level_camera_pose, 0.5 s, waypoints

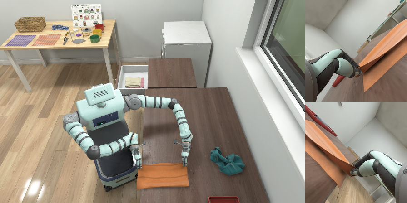R -125 1331 743, 13 81 -57, 18 -59 -79, 0, tips 13 34 105, 17 44 106, 3 38 105. L 169 1331 754, -5 81 -58, 8 58 81, 0, tips 11 -31 105, 15 -39 104, 3 -40 106. Base. Camera 2169, -2 70 72, 100 3 0
R469833436513581443518441421000t500500500i500500500m500500500 L542833439495581442508558581000t500500500i500500500m500500500 B500500500

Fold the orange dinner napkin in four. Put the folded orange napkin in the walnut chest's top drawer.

R469834437514581443519441421000t501517494i499489496m501495497 L542834440t503484494i501509497m501506496
